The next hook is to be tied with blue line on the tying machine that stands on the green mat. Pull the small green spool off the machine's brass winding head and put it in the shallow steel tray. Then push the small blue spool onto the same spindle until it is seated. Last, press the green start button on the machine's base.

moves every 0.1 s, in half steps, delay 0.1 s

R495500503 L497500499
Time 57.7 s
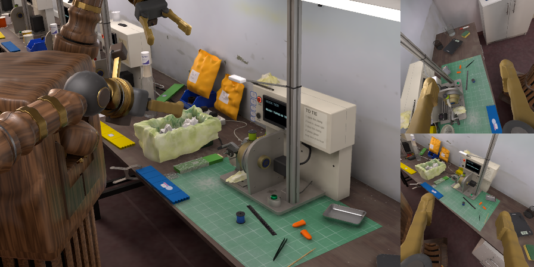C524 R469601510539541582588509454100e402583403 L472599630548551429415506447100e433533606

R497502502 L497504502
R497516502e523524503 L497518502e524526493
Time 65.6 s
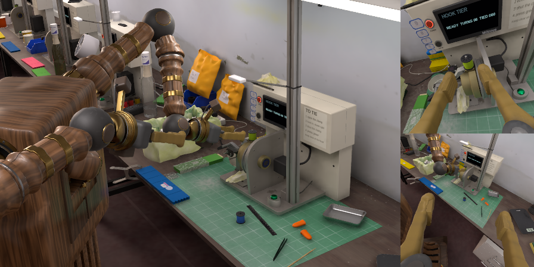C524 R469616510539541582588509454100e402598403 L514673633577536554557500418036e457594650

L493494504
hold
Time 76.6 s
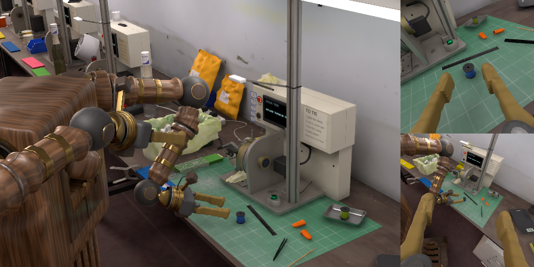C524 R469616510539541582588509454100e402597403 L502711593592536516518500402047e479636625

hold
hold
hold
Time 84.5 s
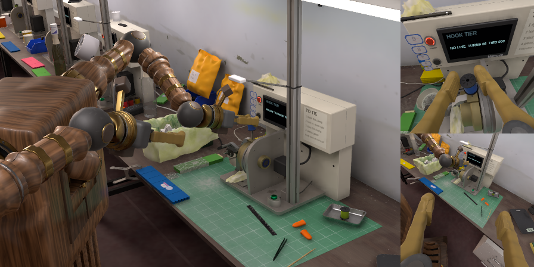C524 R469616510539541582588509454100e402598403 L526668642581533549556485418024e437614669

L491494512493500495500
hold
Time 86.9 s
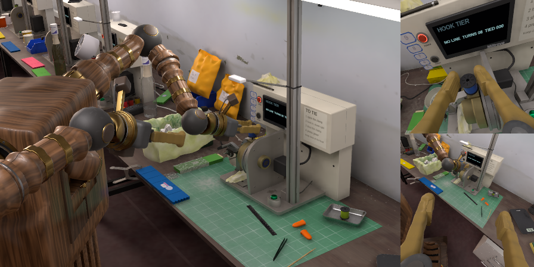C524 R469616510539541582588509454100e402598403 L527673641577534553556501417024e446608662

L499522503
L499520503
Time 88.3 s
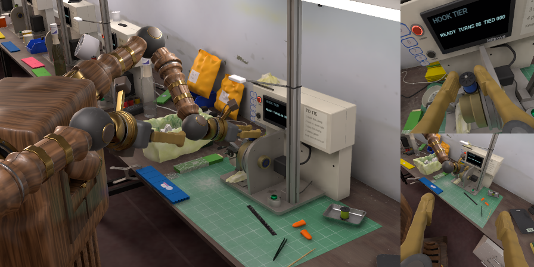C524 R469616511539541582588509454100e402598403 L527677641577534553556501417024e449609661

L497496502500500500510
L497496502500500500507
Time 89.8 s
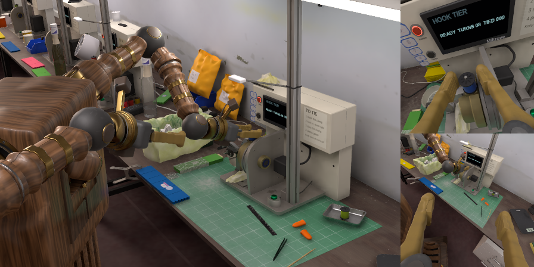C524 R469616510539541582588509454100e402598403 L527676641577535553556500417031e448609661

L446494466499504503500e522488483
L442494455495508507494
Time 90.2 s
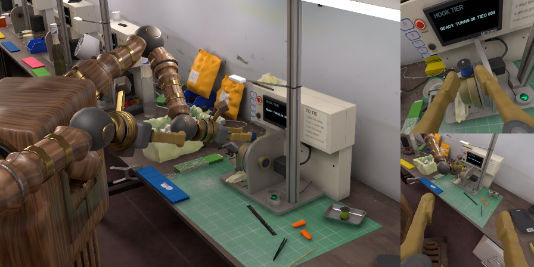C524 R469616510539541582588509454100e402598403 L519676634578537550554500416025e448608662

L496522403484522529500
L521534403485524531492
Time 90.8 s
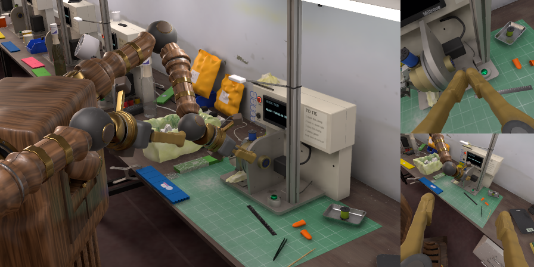C524 R469616510539541582588509454100e402598403 L525686612572563529537501407000e458603652

L572586489487526535500
L563590501490524531500
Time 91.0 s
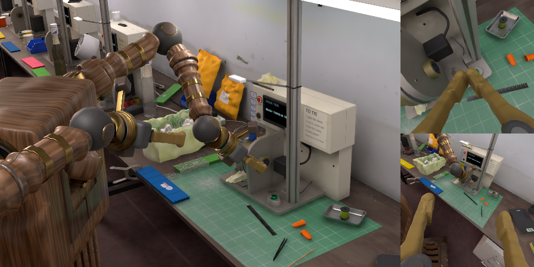C524 R469616510539541582588509454100e402598403 L531693610567571522530501404000e462604649

L544584505491520526500
L525574507495516519500
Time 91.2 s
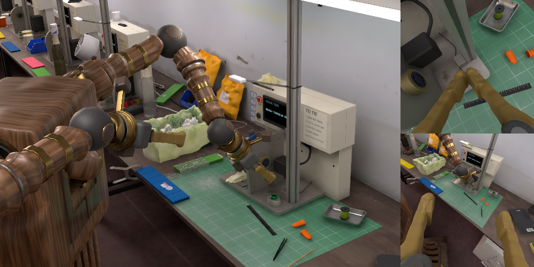C524 R469616510539541582588509454100e402598403 L537701610561578515523501403000e465605646

L508556507
L499540507
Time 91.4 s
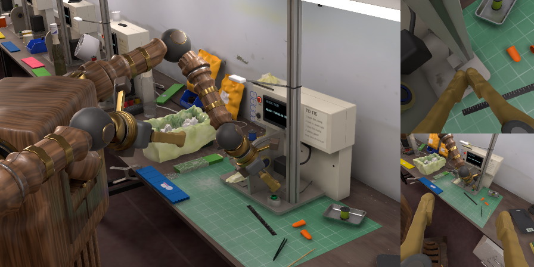C524 R469616510539541582588509454100e402598403 L539708610557581511518500402000e468607643

L496530505
L496524505
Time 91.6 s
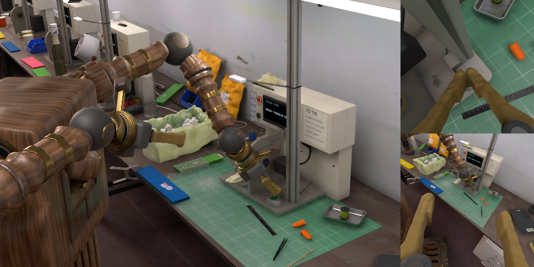C524 R469616510539541582588509454100e402598403 L539711610557582510517500402000e469609642

hold
L495510503
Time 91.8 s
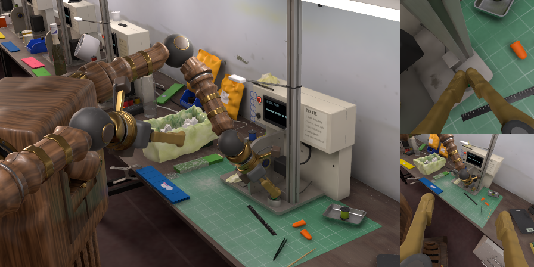C524 R469616510539541582588509454100e402598403 L539712610557581510517500402000e469611642

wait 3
L495492503
L493472504
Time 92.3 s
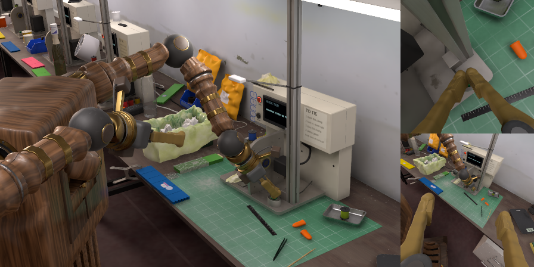C524 R469616510539541582588509454100e402598403 L539712610557581510517500402000e469611642

L482450501
L467434498500500500514e490456499
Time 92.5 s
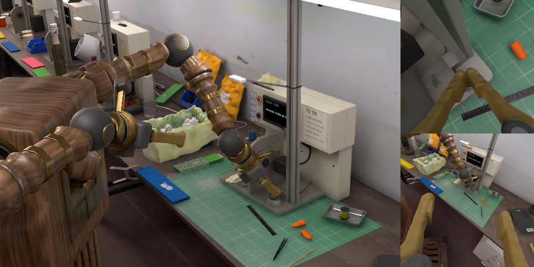C524 R469617510539541582588509454100e402598403 L539711610557582510517500402000e469610643

L439430493
L421430490500500500540
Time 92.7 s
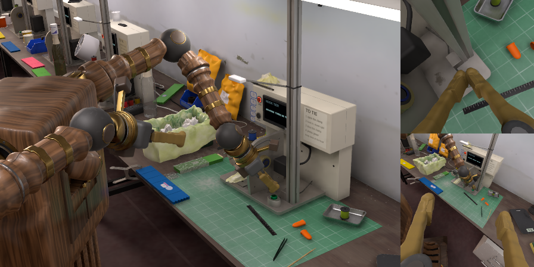C524 R469616510539541582588509454100e402598403 L537706610557582510517500401002e467606644

L409436489500500500540
L412442490501500502540
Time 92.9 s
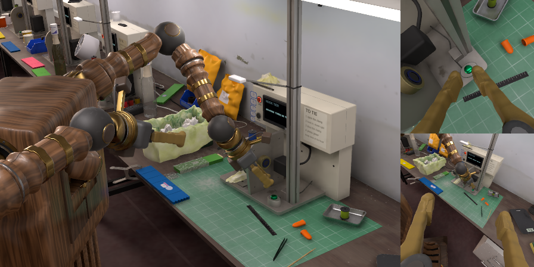C524 R469616510539541582588509454100e402598403 L531700609557582510517500401025e462602648

L429454492501500502536
L446466494
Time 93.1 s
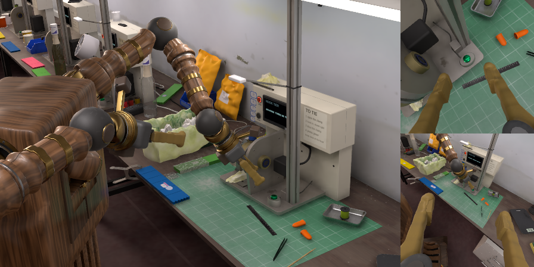C524 R469616510539541582588509454100e402598403 L524695607557582509517499401064e458600652

L467480498
hold
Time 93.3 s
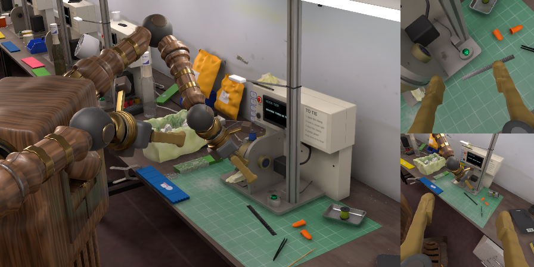C524 R469616510539541582588509454100e402598403 L519691606557582509517500401080e455599654

hold
hold
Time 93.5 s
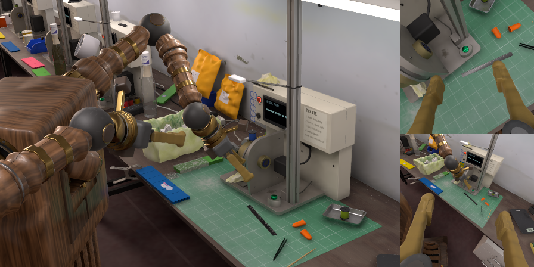C524 R469616510539541582588509454100e402598403 L517690606557582509517500401080e454598654

hold
hold
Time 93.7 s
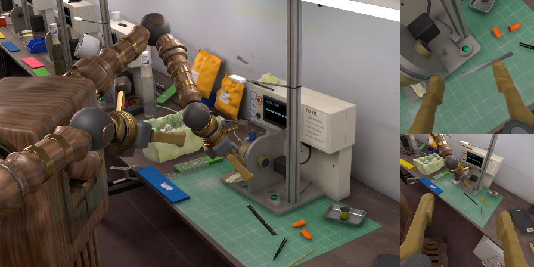C524 R469616510539541582588509454100e402598403 L517690606556582510517500401080e454598654

hold
hold
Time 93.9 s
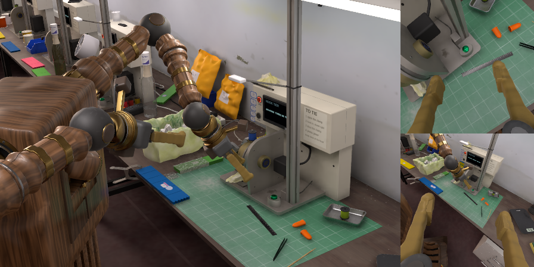C524 R469616510539541582588509454100e402598403 L517690606556582510517500401080e454598654

hold
hold
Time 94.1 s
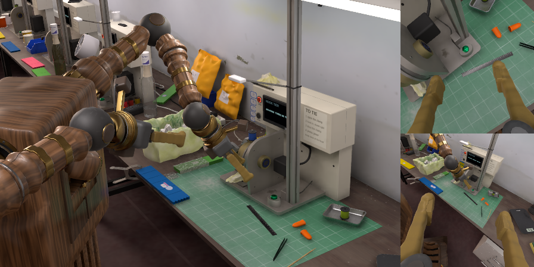C524 R469616510539541582588509454100e402598403 L517690606556582510517500401080e454598654

hold
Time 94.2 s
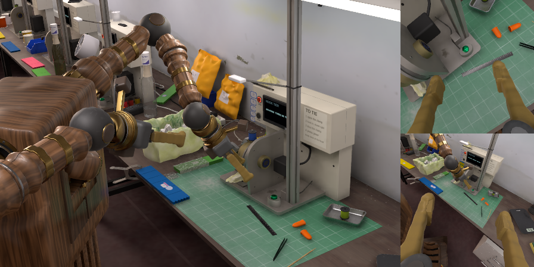C524 R469616510539541582588509454100e402598403 L517690606556582510517500401080e454598654

hold
hold
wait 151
done
